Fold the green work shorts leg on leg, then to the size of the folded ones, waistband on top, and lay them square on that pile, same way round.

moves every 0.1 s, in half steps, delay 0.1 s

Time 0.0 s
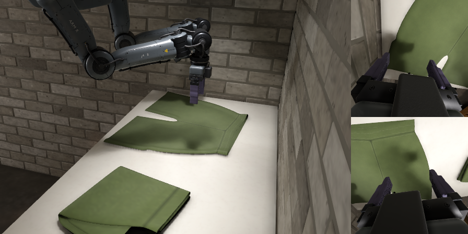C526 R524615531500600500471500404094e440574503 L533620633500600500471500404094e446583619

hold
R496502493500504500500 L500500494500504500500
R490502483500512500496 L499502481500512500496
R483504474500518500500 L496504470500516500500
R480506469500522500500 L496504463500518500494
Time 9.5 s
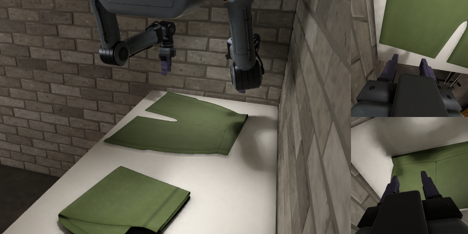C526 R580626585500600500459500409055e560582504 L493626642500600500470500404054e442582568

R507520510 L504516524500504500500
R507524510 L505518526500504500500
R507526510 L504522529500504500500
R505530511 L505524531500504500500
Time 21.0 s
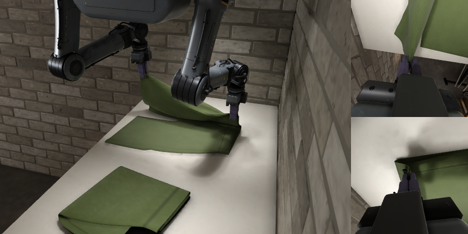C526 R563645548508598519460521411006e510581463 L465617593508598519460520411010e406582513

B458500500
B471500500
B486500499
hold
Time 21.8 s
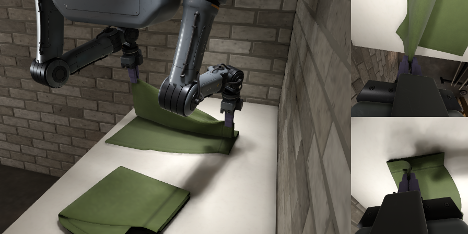C526 R558645535509598519460521411006e504581451 L460617581509598519460520411010e401582501

hold
hold
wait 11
Re514500487
Re525500478
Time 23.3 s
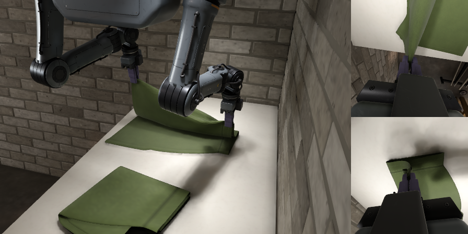C526 R558645535509598519460521411006e504581451 L460617580509598519460520411010e400582501

Re525500478
Re522502481
Re521502484
Re520500486
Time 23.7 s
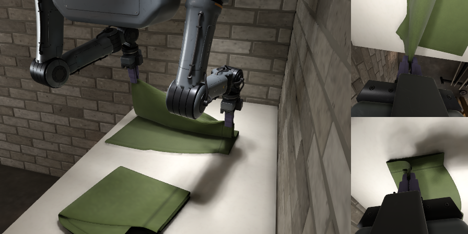C526 R558645535509598519460521411006e511581445 L460617580508598519460520411010e401582501

R499502498502500499500 L496504491502500499500
R498504496505500498500 L491510480505500498500
R495506494508500499500 L485516472507500497500
R497506493510500498500 L485518467509500496500
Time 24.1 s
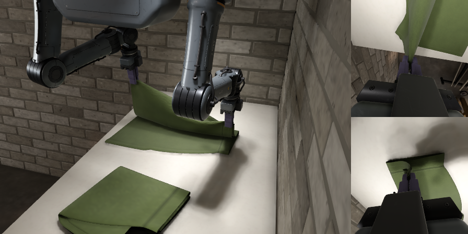C526 R557645535510597521460523411006e511580442 L459618578509597521460523411010e393580499

R499508492511500495500e493492475 L485520467511500495500
R497510493511500495500 L483524464511500495500
R497512493511500495500 L485526463510500493500
R497512493511500495500 L487528462510500493500e387438609
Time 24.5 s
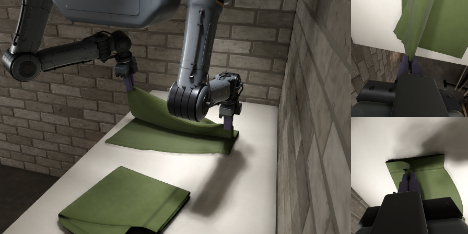C526 R557647533512595528461530413006e510579438 L456622571512595528461531413010e375575504

R497512493511500495500 L489528466508500494500
R499508494511500495500 L488528468509500496500e450442626
R499508492509500496500 L489526472509500496500e481458608
R499510492509500496500 L484534470509500496500e502476576
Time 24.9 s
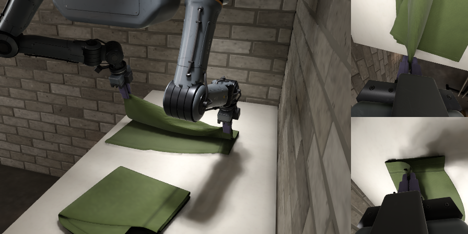C526 R556649532516592535462539416006e507577434 L453628564516592535462539416010e356562531

R498514490511500495500 L482540464511500495500e515496542
R498514490513500494500 L480544465513500494500e518512511
R498514490515500493500 L481546467514500496500e516520486
R496514491515500493500 L483546468514500496500e514522474
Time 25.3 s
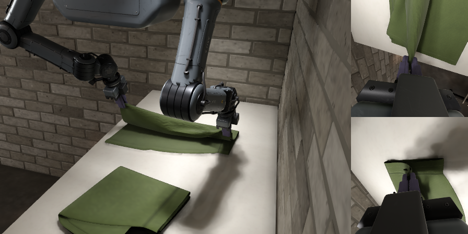C526 R556652530519588543464547419006e506575430 L449637557520588543464547419010e358560541

R497514493513500494500 L488544473513500494500
R498512495513500494500 L489542476513500494500
R499510494513500494500 L491538480511500495500
R499512494511500495500 L493536479509500496500
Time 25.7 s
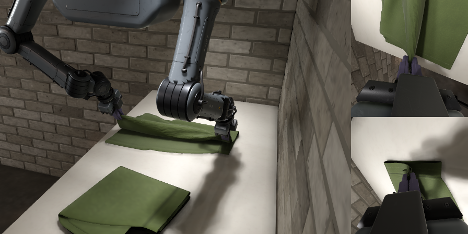C526 R555655528523582553466558425006e503572426 L446648550524582552466557425010e361565534

R498512496509500496500 L493534484509500496500
R499510498509500496500 L495532489509500496500
R499508498509500496500 L494530492509498496500
R499508498507500497500 L497524493507500497500
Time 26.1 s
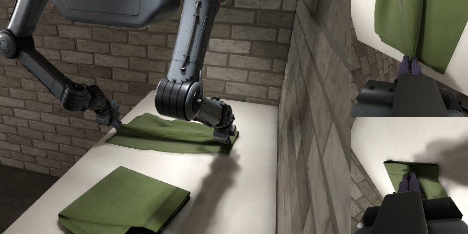C526 R554657527525578558468563429006e503572425 L444654547526578557468563429010e363567530

R499508498505502498500 L497520493505500498500
R500504500504502498500 L498514496504500498500
L499506498
L500502500
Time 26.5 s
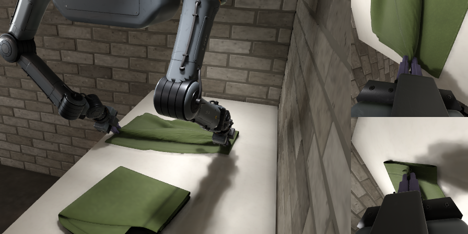C526 R554659527527574561469567432006e502572425 L444659546527574561470567432010e365569527

hold
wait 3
R503500501 L501500502
hold
hold
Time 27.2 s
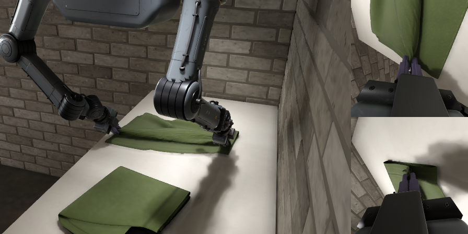C526 R554659527527574561469567432006e503572425 L444659546528574561470567432010e365569527

hold
R500502500500500500510 L500500500500500500510
L500500500500500500506
hold
hold
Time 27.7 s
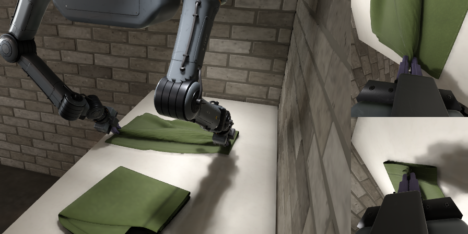C526 R554659527527575561469567432006e503572425 L444659546528574561470567432015e365569527

hold
hold
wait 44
R500498500500500500506 L500500500500500500506
R499496498 L499498498
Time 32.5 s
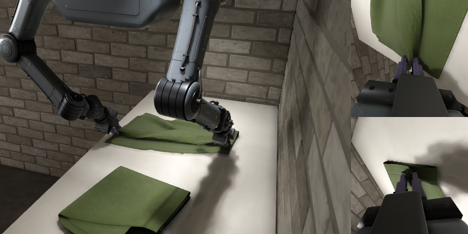C526 R555659527527574561469567432016e503572425 L444659546528574561470567432016e365569527

R498496496500500500510 L498496496500500500510
R496492491 L496492491
R494486487500500500504 L495486489500500500504
R493482484 L493482484
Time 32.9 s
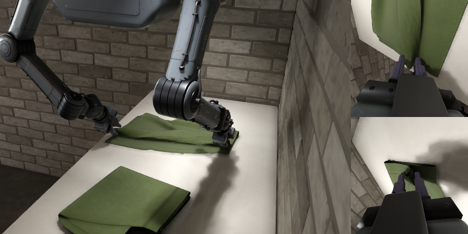C526 R554658526527574561469567432030e502571424 L443658545528575561470567432030e365569527

R493478484500500500504e496484476 L490478483500500500504
R492476482 L491476480
R492476482 L492476482
R494482487493500503500 L497482488493500503500
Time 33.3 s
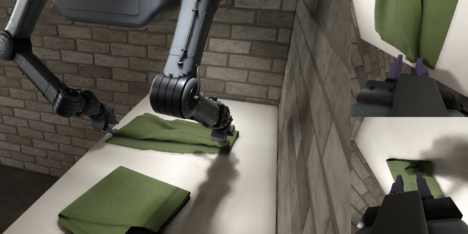C526 R552652522527575561469567432034e500567418 L441652540528575561470567432034e362567525

R497486493485500507503 L501486493485500507503
R497484499484500507500 L504486498484500507500
R496486495484500507500 L502486495484500507500
R496488495482500508500 L502486495482500508500
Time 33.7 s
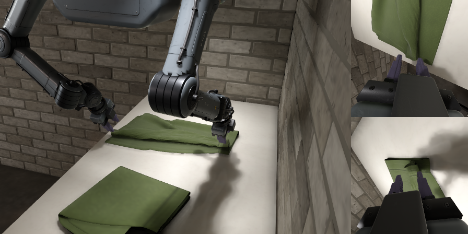C526 R551649520523582552466557425037e500567418 L441649539523583551466556425037e360565528

R497486497482500508503 L502486495482500508503
R497486497482498508500 L503486497484500507500
R495488494484498507500 L502488495484500507500
R498492496490500502500 L500492496489500505500
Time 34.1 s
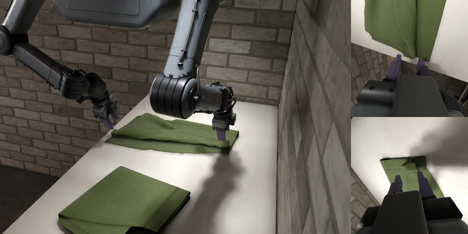C526 R550646519518589541464545419040e501568420 L442646538519589541463545419040e359564530

hold
R500500500498500501500
hold
L501500502
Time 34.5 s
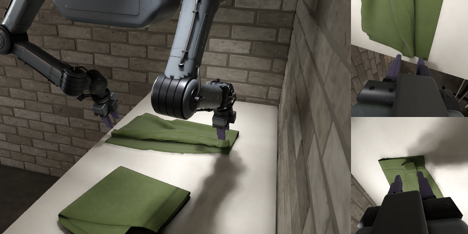C526 R550646519517591538463542417040e501569421 L442645537517591538463542417040e358563531

hold
R495506509495500502500 L504506505495500502500
R490510518489500505497 L505510511489500505497
R488512527485500507500 L506512519485500507500
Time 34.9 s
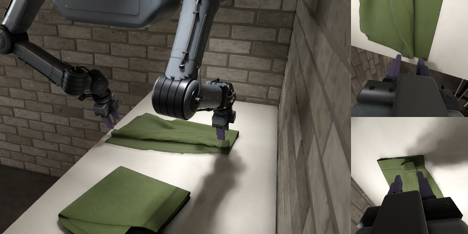C526 R549646520516592536463539416040e502570422 L442646538516592536462539416040e358563532

R484514527484500507500 L507514516481500506500
R485514529482500508500 L507514516481500506500e485494476
R485516531480500509496 L507514516480500509500e493508446
R484516532480500509500 L507516516480502509500
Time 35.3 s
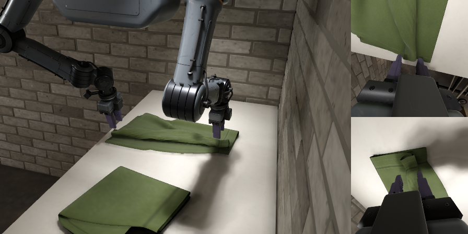C526 R546650527510597522460524411034e509577433 L444650543510597522461524411037e356562529

R484516533480500509500 L505516522480502509496
R484516532480500509500 L502516519478500510500
R485514529480500509500 L504514518480500509500
R486512526484500507500 L504512518484500507500
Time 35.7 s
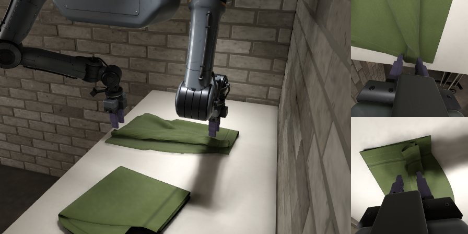C526 R543653534504600509459510409034e514580442 L445653546504600508460509409033e363569513

R488510523487500506497 L502510514487502506500
R492506512491500504500 L501506506491502504500
hold
R498500501
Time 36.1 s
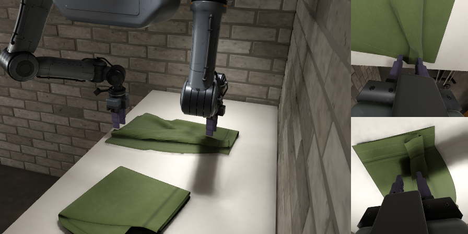C526 R541655537500600500459500409034e518582452 L446655549500600500459500409033e377575500

L501500502
hold
hold
hold
R500500500496500502500 L500504500
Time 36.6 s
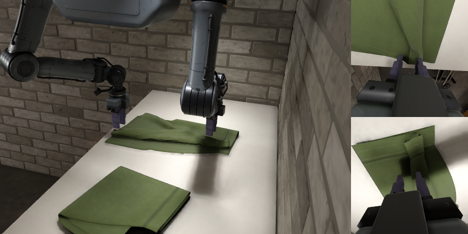C526 R540655538500600500459500409031e518583452 L446655549500600500459500409033e378576500

R499500498491500504500 L502508499
R498500501487500506500 L502510499
R497502499485500507500 L502512499
R499504498484500507500 L502516499
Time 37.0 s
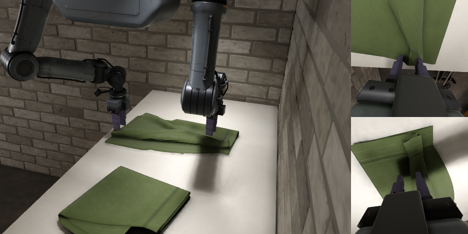C526 R540655537497600493459492409031e519583457 L446657548500600500459500409033e377576503

R498506496482500508500 L504516498
R497506499482500508500 L504514498
R497508499482500508500 L501514497
R498510496484500507500 L502514499
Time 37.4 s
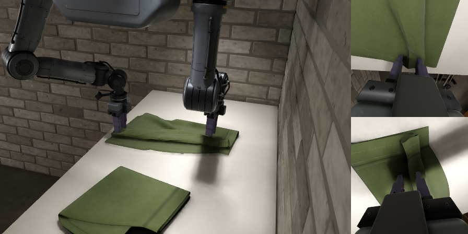C526 R540656537491598481460479411031e520583462 L447660548500600500459500409033e376576505

R498512496485500507500 L504514498
R499518498489500505500 L503512497
R499522498493500503500 L502508499
R499514498496500502500 L500504500
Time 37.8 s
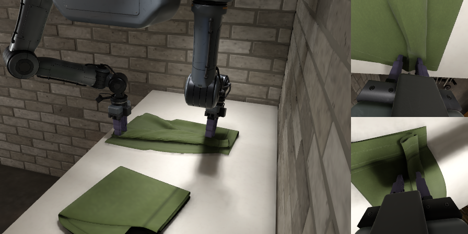C526 R539659537487595471461468414031e522583469 L447663548500600500459500409033e376576508

L500502500
hold
R500500500500500500497 L500500500500500500496
hold
hold
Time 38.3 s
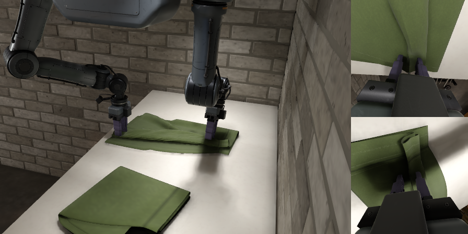C526 R539661536486594469461466414031e522583471 L447663548500600500459500409033e376576508

hold
hold
hold
R500500500500500500496 L500500500500500500496
hold
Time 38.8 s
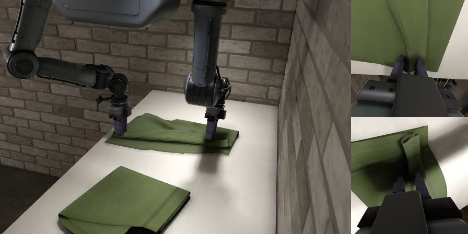C526 R539661536486594469461466414024e522583471 L447663548500600500459500409025e376576508

R498502496500500500496 L500500500500500500495
hold
R498502496500500500496 L500500500500500500496
R498502496
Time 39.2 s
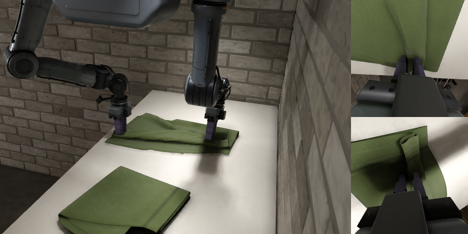C526 R539661536486594469461466414016e522583470 L447663548500600500459500409016e376576508

R498502495500500500496 L500500500500500500496
R498502495
R498502496500500500494 L500500500500500500494
R498502496500500500494 L500500500500500500494
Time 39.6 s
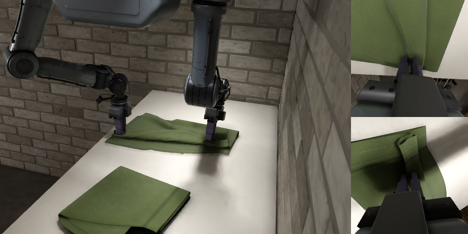C526 R539662535486594469461466414006e521583469 L447663548500600500459500409006e376576508

R498500496500500500495 L500500500500500500495
R498502496
R498502495
hold
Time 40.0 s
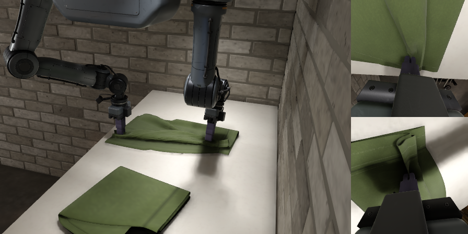C526 R538662534486594469461466414002e521583469 L447663548500600500459500409002e376576508

hold
hold
R499494498504500498500 L499494498504500498500
R499486498509500496500 L499486498505500498500
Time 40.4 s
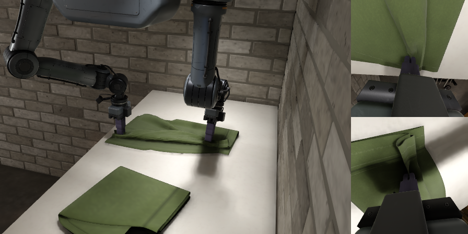C526 R538662534486594469461466414002e521583468 L447663548500600500459500409002e376576508

R498482496513500494500 L498480496507500497500
R500480496515500493500 L500478496507500497500
R498478495515500493500 L500478496509500496500
R498478495516500493500 L499478494511500495500
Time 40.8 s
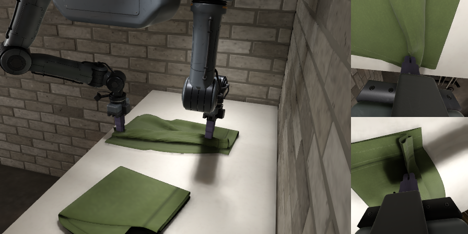C526 R538658533490597479460477411002e519583461 L447659547503600506459506409002e370573510

R498478495518500492500 L498476495511500495500
R498480495518500492500 L499478492511500495500
R497484493520500491500 L500484491513500494500
R497488493522500490500 L498486490513500494500
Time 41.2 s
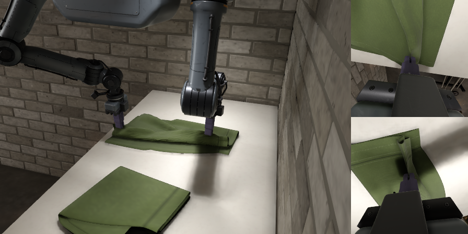C526 R537653532496600492459492409002e518582451 L447654545506599514459516410002e362568518

R495494489522500490500 L496490486514500492500
R496496486524500489500 L496494486517500490500
R494496487525500488500e500482436 L493494485520500491500
R493496484525500488500 L492494482518500492500
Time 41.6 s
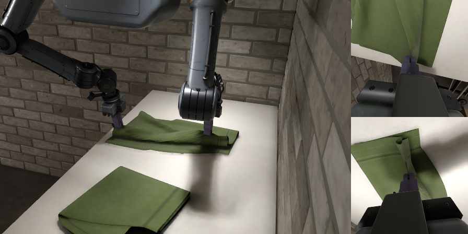C526 R536651529505599512459513410002e516579435 L446652542513595528461531413002e358562536

R494496481525500488500 L491496480521498493500e524512520
R490496483525500488500 L490496483521498493500e527520501
R493498484525500488500 L492496482521500493500e521522484
R493498484525500488500 L492496482520500491500
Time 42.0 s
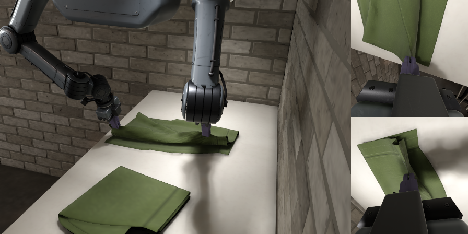C526 R535651525513595528461531413002e517574425 L444651539518590540463544418002e362564538

R495498485525500488500 L493498485520498491500
R494500487524500489500 L494502487518498492500e506516460
R495504489522500490500 L494506487516498493500e502512457
R495510489520500491500 L494510487515500495500e503510459
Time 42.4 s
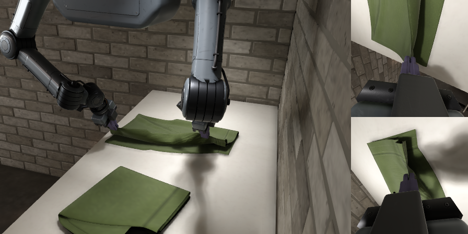C526 R533650522520587545464550421002e517569416 L443651535524582552467557425002e364568531

R496516491518500492500 L497514488515500493500e505508463
R496518491518500492500 L495516489513500494500e506508464
R495520494518500492500 L496518491513500494500e507508466
R497520493516500493500 L497520493513500494500e507508468
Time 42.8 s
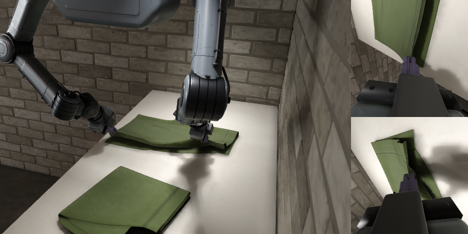C526 R532654520526577558469564430002e516566412 L442654533528574561470567432002e365570521

R498520495515500493500 L497520493511500495500e508508470
R498520495515500493500 L497520493509500496500e509506472
R498518496513500494500 L498518495509500496500e509506472
R498516496509500496500 L498514495507500497500e506504475
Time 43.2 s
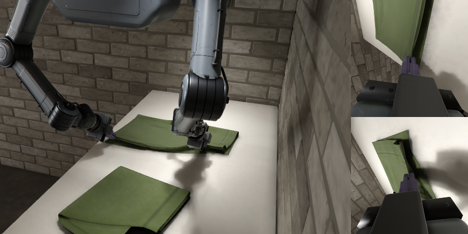C526 R532658519529570565472572436002e515566412 L441658531530569566472573437002e367571516

R499510498505500498500 L498508496
hold
hold
hold
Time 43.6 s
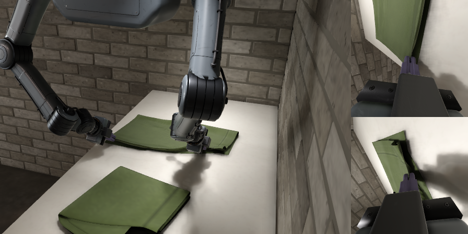C526 R532660519531567568473574439002e515566413 L441660531530567568473574439002e368572513

R500500500500500500511 L500500500500500500511
hold
hold
hold
hold
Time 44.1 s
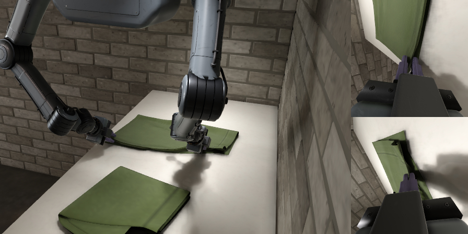C526 R532660519531567568473574439008e515566413 L441660531530567568473574439013e368572513

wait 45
R500500500500500500503 L500500500500500500503
R498498496 L499498498
R497496493500500500507 L498498495500500500507e494496487
R493494485 L493496485e492494477
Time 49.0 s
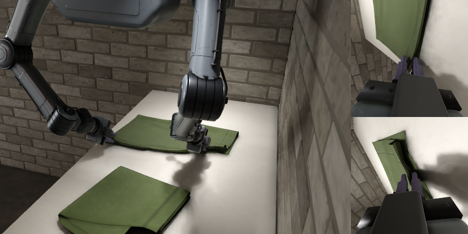C526 R531660518531567568473574439016e515566412 L441659531531567568473574439020e368572513

R491494480500500500503 L490494478500500500504e491494476
R488492475 L488492473e489492472
R486490469500500500504 L486490469500500500504e488488464
R484490465 L485488467e486484460
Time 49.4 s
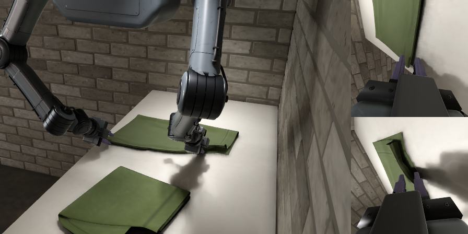C526 R529658514531567568473574439028e514564409 L439658526531567568472574439028e365570508

R485488467500500500504 L485486467500500500504e484484459
R490480478496500502500 L490480478496500502500e478480471
R495474489489500505504 L496474491489500505504e473476484
R499470498484500507500 L498470501484500507500e472476497
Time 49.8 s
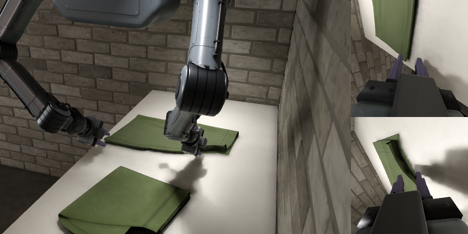C526 R526654507530569566472572437036e514559404 L436654519530569566472572437036e361567500

R499468498484500507505 L500470500484500507504
R498468496484500507500 L500470500484500507500
R498470495484500507500 L499470498484500507500
R499480498489500505500 L500478500489500505500
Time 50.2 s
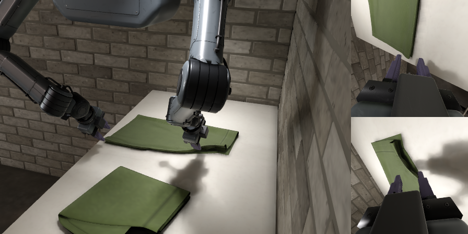C526 R526647507525579556467561428040e514555401 L436647520525580555467560427040e355561501

R499492498495500502500 L500490500
hold
R500500500 L500500500500500500500
hold
R501500502
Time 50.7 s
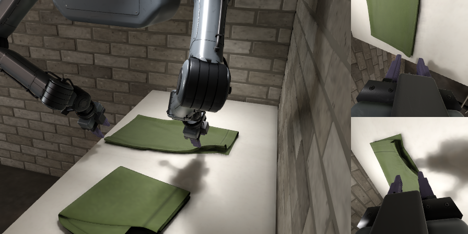C526 R526646506524581554467559426040e514555401 L436645520524581554467559426040e354561501

R499498507499496498500 L503498507498500501500
R499494516497488497503 L508496518496500502503
R498492525494484496500 L511494528495500502500
R498492529492482497505 L514492531493500503505
